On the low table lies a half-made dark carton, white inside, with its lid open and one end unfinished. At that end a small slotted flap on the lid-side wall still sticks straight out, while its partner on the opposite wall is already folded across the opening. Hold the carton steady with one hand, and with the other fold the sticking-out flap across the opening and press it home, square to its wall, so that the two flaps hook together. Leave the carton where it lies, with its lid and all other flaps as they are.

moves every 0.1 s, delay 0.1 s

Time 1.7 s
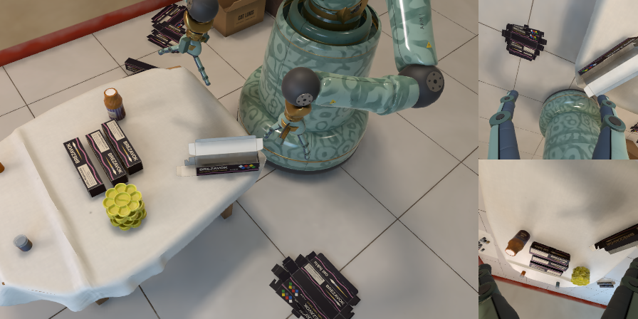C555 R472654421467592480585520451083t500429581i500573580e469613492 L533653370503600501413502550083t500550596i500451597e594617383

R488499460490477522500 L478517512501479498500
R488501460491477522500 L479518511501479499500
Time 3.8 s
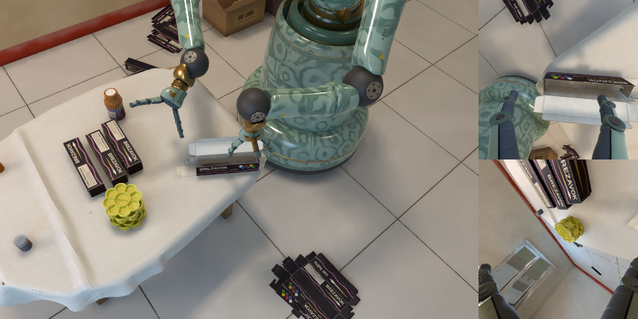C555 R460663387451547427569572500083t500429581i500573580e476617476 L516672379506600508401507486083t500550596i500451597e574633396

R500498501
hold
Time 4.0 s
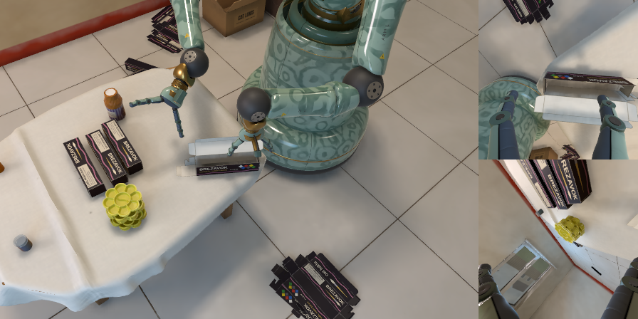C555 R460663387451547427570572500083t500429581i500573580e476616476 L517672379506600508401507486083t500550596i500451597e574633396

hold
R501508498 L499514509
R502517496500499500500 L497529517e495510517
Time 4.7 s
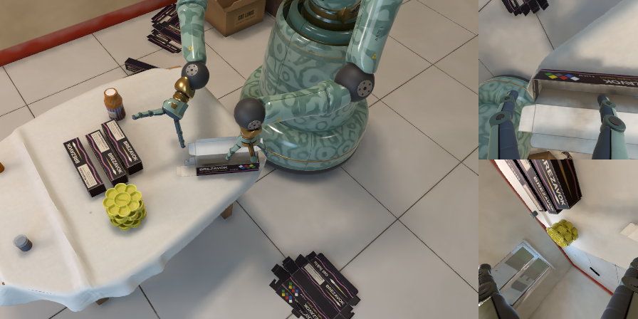C555 R461672385452547426570572500083t500429581i500573580e482621472 L516687384506600508401507485083t500550596i500451597e571637405

R502515499 L500515501e491503509
R503510499 L500509501e493501506
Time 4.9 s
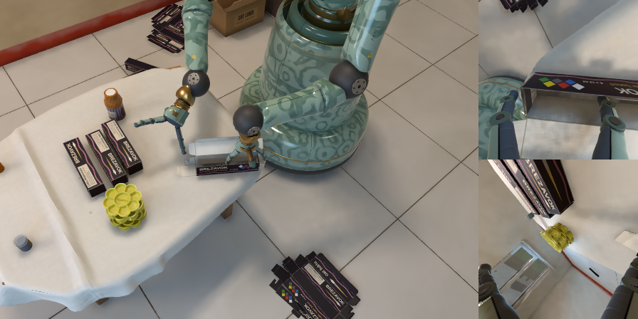C555 R461677384452547426570572500083t500429581i500573580e486622469 L515692385506600508401507485083t500550596i500451597e569639408

R503504496 L500504500e494500505
R504500493 L500502500e495501504
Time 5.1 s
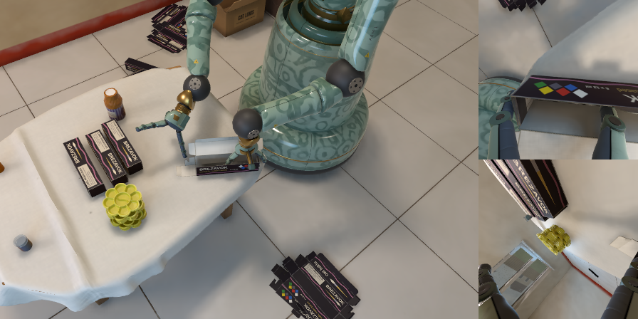C555 R462679383452547426570572500083t500429581i500573580e489623467 L515694385506600508401507485083t500550596i500451597e568639410

R504499492 Le496501502
R504499491
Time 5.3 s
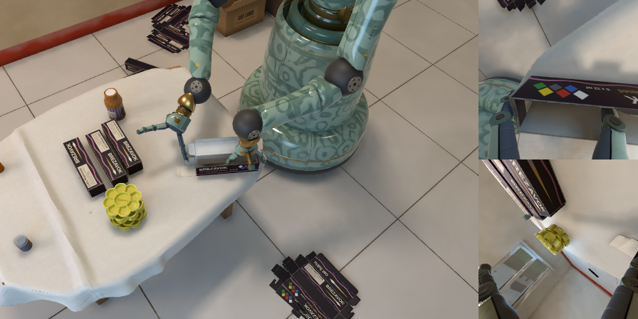C555 R462680382452547426570572500083t500429581i500573580e491623465 L515695385505600508401506485083t500550596i500451597e568639411

R505498492
R507498493
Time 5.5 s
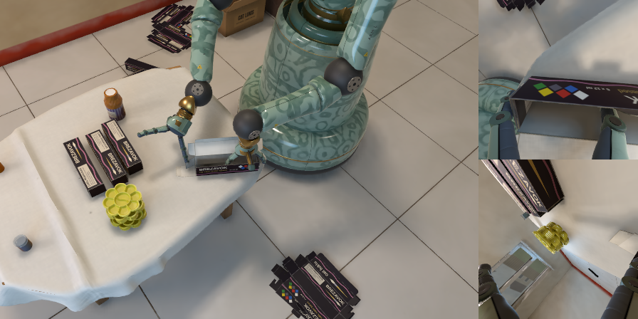C555 R463680380452547426570572500083t500429581i500573580e494623462 L515695385505600508401506485083t500550596i500451597e568639411

R508498495
R507498497
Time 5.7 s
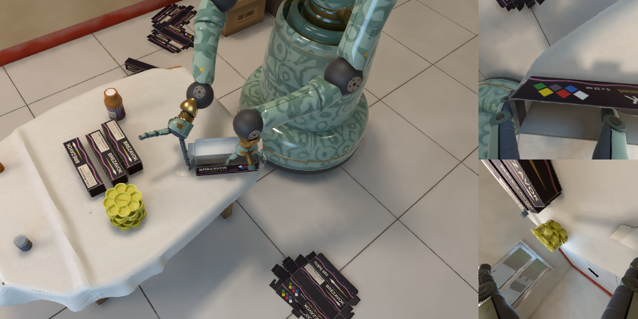C555 R464680378452547426570572500083t500429581i500573580e496622460 L515695385505600508401506485083t500550596i500451597e568639411

R506498499
R506498500
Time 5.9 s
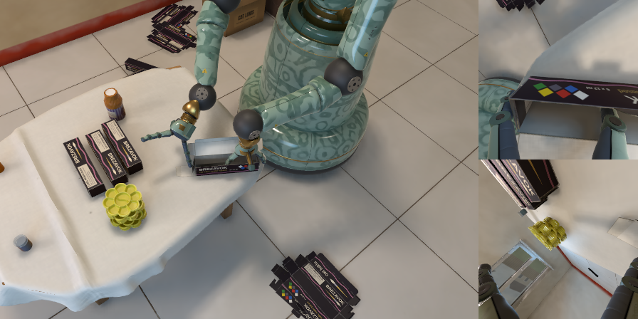C555 R466680377452547426570572500083t500429581i500573580e497622459 L515695385505600508401506485083t500550596i500451597e568640411

R505499501
R504499501 Lt500499501
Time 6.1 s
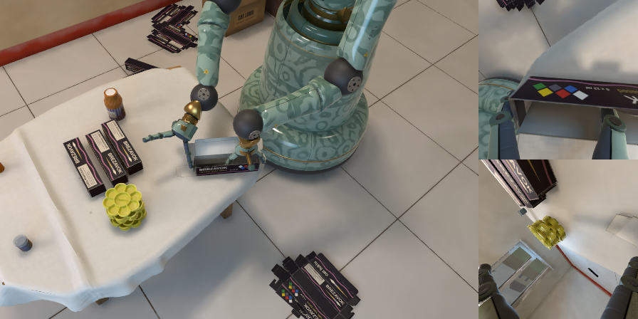C555 R467680376452547426569572500083t500429581i500572581e497622459 L515695385505600508401506485083t500550596i500451597e568640411

R504498502i500502497
R504498502
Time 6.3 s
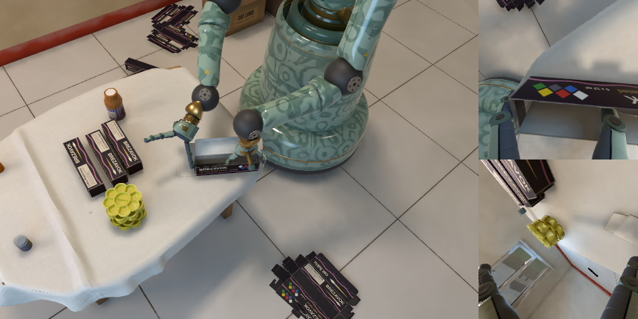C555 R467680376452547426569572500083t500429581i500571582e498623459 L515695385505600508401506485083t500550596i500451597e568640411

Ri500503496
R502499501
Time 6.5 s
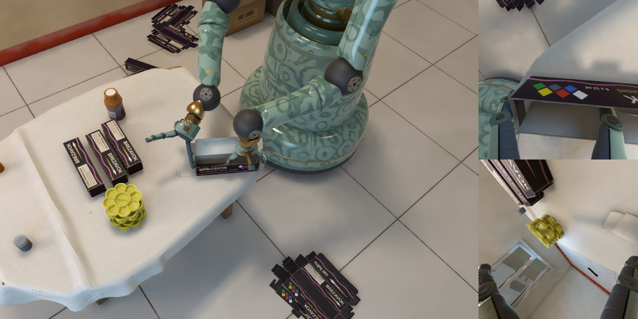C555 R468680377451547426569572500083t500429581i500571582e497623459 L515695385505600508401506485083t500549597i500451597e568640411

Ri500505494
Ri500506493
hold
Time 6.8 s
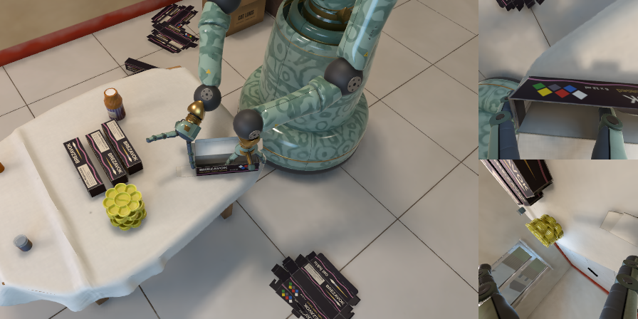C555 R468680377451547426569572500083t500429581i500570583e497623459 L515695385505600508401506485083t500549597i500451597e568640411

Ri500507492 Lt500500499
Ri500507491
R500498501i500507491
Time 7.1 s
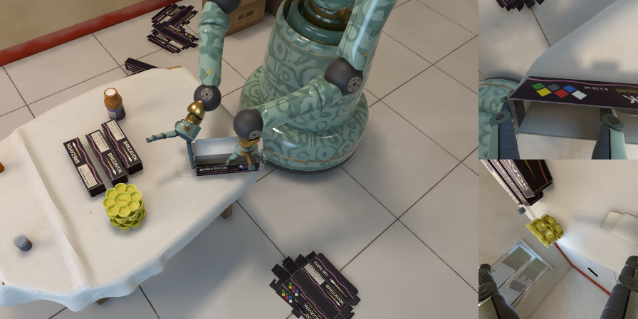C555 R468680377451547426569572500083t500429581i500571582e497623459 L515695385505600508401506485083t500550596i500451597e568640411

R497498501i500508490
R494495500 L501499501
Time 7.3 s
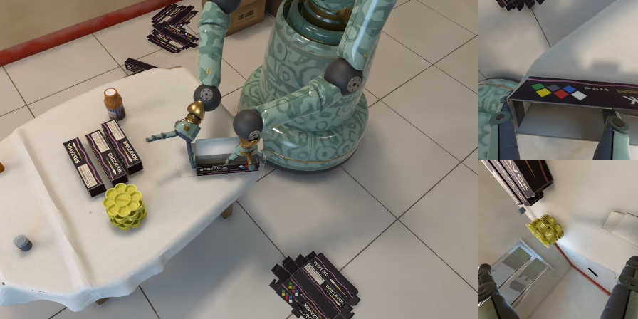C555 R468680377451547426569572500083t500429581i500572581e497623459 L515695385505600508401506485083t500550595i500451597e568640411

R493486500 L501494501t500499501
R493476500i500503497 L500485500e497500504
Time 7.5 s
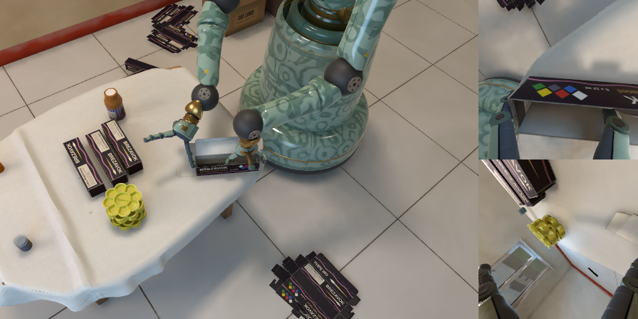C555 R467679376452547426569572500083t500429581i500574579e497623459 L515694385505600508401506485083t500550595i500451597e568640411

R494464502i500500499 L500470500e498501505
R495456507i500500501 L502458500
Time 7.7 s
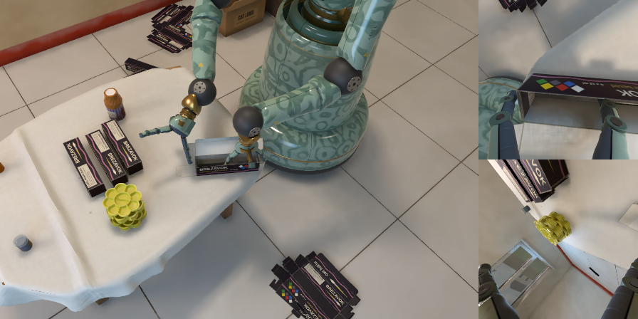C555 R465673376452547426570572500083t500430582i500573579e492621462 L515690385506600508401507485083t500550596i500451597e568640412

R493453512e463481520 L506453496
R491456515e467479518 L510454492
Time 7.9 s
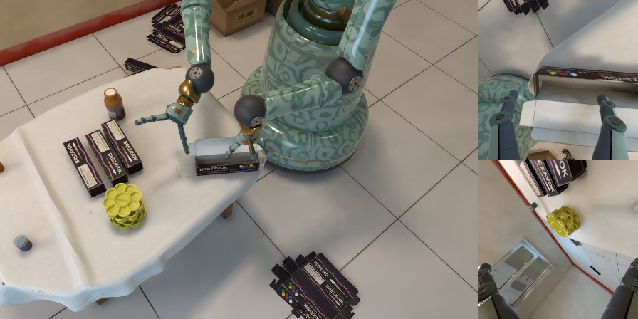C555 R464663378451547426570572500083t500430582i500573580e484619467 L516681385506600508401507485083t500549596i500451597e568640413

R492465514 L512459490
R494476511 L511467490e507494483
